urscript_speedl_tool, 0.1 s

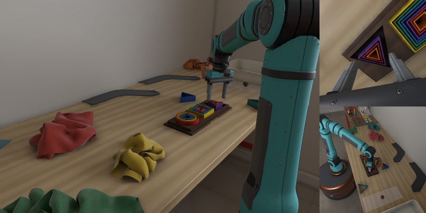R 263 400 1067, 0 100 0, -94 0 -34, 66. Camera 462, 1 39 92, 100 -3 0

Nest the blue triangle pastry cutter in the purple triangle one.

speedl(in_tool([-0.180, 0.113, -0.032, 0.00, 0.00, 0.70]), a=5)
rq_move(103)
